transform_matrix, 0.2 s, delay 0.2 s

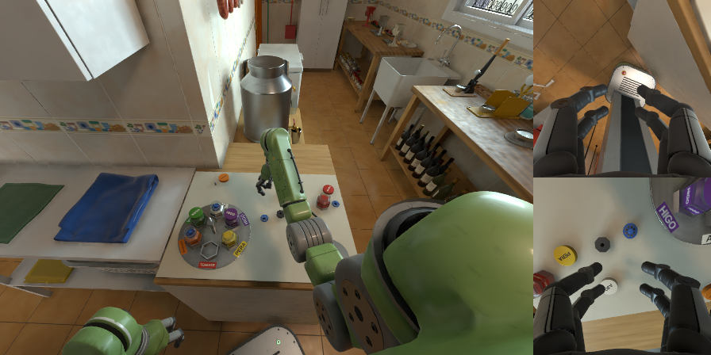R 548 -288 128, 0 1 -100, 63 77 1, 54, tips 19 -35 146, 18 35 146, -18 34 146, -18 -35 146. L 243 188 98, 0 0 -100, 36 -93 0, 40, tips 18 28 147, 18 -28 146, -18 -28 146, -18 28 147. Base. Camera 103 -36 766, 61 -30 -74, -45 -89 0
right matrix: -0.774 0.633 0.003 0.548 0.633 0.774 0.008 -0.288 0.003 0.008 -1.000 0.128; gripper: 0.054; thumb: 0.019 -0.035 0.146; index: 0.018 0.035 0.146; middle: -0.018 0.034 0.146; ring: -0.018 -0.035 0.146
left matrix: 0.933 0.359 0.003 0.243 0.359 -0.933 0.000 0.188 0.003 0.001 -1.000 0.098; gripper: 0.040; thumb: 0.018 0.028 0.147; index: 0.018 -0.028 0.146; middle: -0.018 -0.028 0.146; ring: -0.018 0.028 0.147
base: 0.000 0.000 0.000

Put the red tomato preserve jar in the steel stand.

right matrix: -0.924 0.382 -0.004 0.503 0.382 0.924 0.000 -0.400 0.004 -0.002 -1.000 0.122; thumb: 0.019 -0.036 0.146; middle: -0.018 0.035 0.146
left matrix: 0.933 0.359 0.004 0.243 0.359 -0.933 0.001 0.188 0.004 0.000 -1.000 0.098; index: 0.018 -0.028 0.147; middle: -0.018 -0.028 0.147
